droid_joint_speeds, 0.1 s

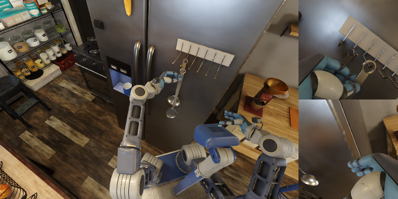R joints 5 -67 -22 110 2 79 63, 244 -222 1331, 67 61 -43, 54 -79 -28, 81, tips 13 -10 103, 18 89 104, 3 90 105, -11 90 102. L joints -44 -32 -24 109 66 48 13, 440 -54 1439, -25 -97 -4, -97 25 -1, 0, tips 13 -36 103, 19 -47 105, 6 -45 105, -9 -36 48. Torso joints 479. Camera -1 235 1900, 60 -20 -78, -27 -96 4

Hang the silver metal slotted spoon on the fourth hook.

[0.00, 0.00, 0.00, 0.00, 0.00, 0.00, 0.00, 0.00, 0.000, 0.000, 0.000, 0.000, 0.000, 0.000, 0.000, 0.000, 0.000, 0.000, 0.000, 0.000, 0.07, -0.05, 0.50, 0.13, 0.07, -0.39, 0.15, 1.00, 0.000, 0.000, 0.000, 0.000, 0.000, 0.000, 0.000, 0.000, 0.000, 0.000, 0.000, 0.000, 0.000]
